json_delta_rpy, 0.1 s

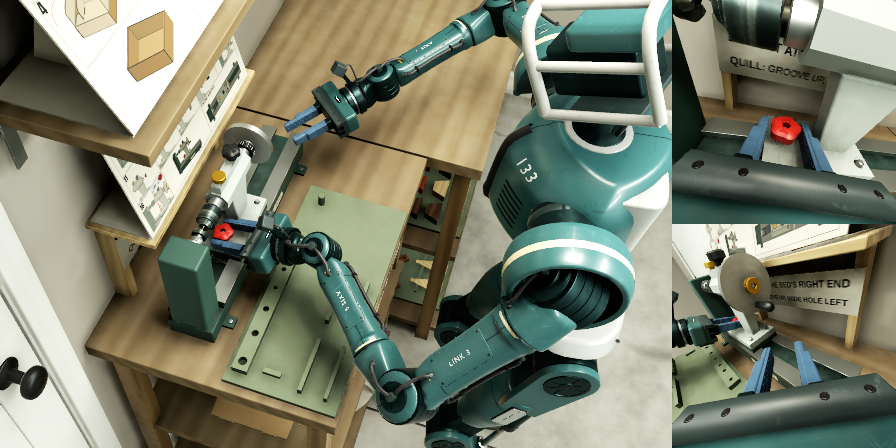R 533 -207 144, 76 60 -26, 62 -79 0, 30. L 617 42 107, 93 -22 -30, -23 -97 0, 42. Base. Camera 305 867 1324, 7 -59 -80, -98 -17 4

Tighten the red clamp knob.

{"left": {"position": {"x": -0.7, "y": 0.5, "z": 0.1}, "grip": 0.37}}
